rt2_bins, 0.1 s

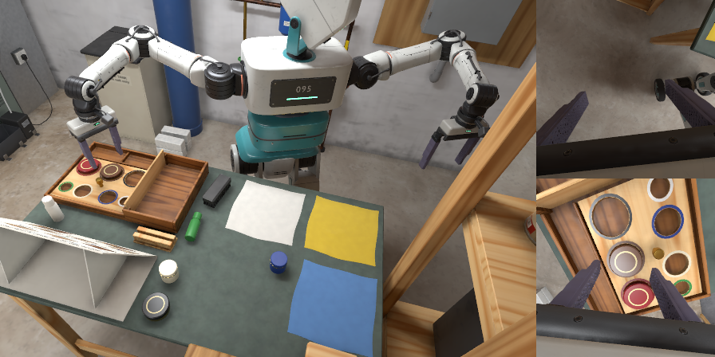R 91 -628 95, 0 0 -100, 59 -81 0, 83. L 341 452 152, 0 0 -100, 0 -100 0, 128. Base. Camera 996 -343 898, -66 20 -73, 22 97 7

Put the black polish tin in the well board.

0 131 131 136 128 128 128 77 128 128 128 128 128 128 0 128 128 128
